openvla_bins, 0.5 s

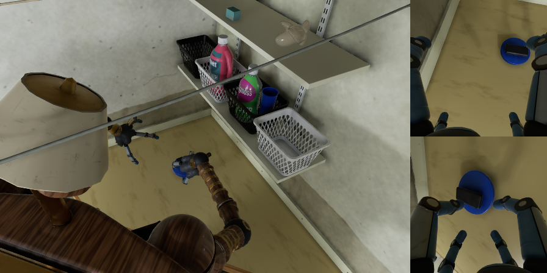R -109 188 1673, -30 25 92, -18 93 -32, 94, tips 0 -57 179, 57 0 179, 0 57 179, -57 0 179. L -385 31 1702, 45 34 83, 89 -17 -41, 195, tips 0 129 166, 129 0 166, 0 -129 166, -129 0 166. Camera 1395, 2 -72 -69

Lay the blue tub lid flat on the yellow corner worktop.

127 97 148 118 134 154 122 128 128 128 128 128 128 128 128 128 128 128 128 127 128 128 128 128 128 255 128 128 128 128 128 128 128 128 128 128 128 128
